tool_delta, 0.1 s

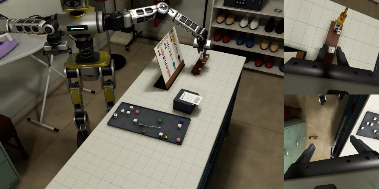R -451 781 1200, 0 100 0, 100 0 6, 110. L 376 1006 1638, 17 88 44, 93 0 -36, 30. Base. Camera 1113, -2 64 77, 100 4 0

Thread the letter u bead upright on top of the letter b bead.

L500500499 B500500500
